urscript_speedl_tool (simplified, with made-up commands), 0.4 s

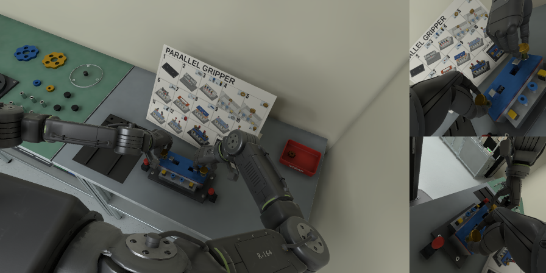R 41 777 376, 3 100 0, -97 3 23, 13, tips 12 22 105, 12 58 106, 5 36 62, -8 34 56, -18 33 50. L -89 776 436, 1 100 0, -62 1 -79, 13, tips 12 -21 105, 13 -57 106, 5 -36 62, -8 -34 55, -18 -33 50. Base. Camera 876, 5 84 54, 100 -6 0

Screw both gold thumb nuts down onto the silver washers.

right: speedl(in_tool([0.000, -0.002, 0.002, 0.00, 0.00, 1.23]), a=5)
right: rq_move(255)
right: set_thumb([0.003, 0.029, -0.010])
right: set_index([0.006, -0.032, -0.012])
right: set_middle([0.000, 0.000, -0.008])
right: set_ring([0.000, -0.001, -0.008])
right: set_little([0.000, -0.001, -0.004])
left: speedl(in_tool([0.001, 0.003, 0.002, -0.01, -0.01, 1.23]), a=5)
left: rq_move(255)
left: set_thumb([0.002, -0.030, -0.010])
left: set_index([0.005, 0.036, -0.012])
left: set_middle([0.002, 0.001, -0.008])
left: set_ring([0.000, 0.000, -0.006])
left: set_little([0.001, 0.000, -0.003])
set_base([0.000, 0.000, 0.000])
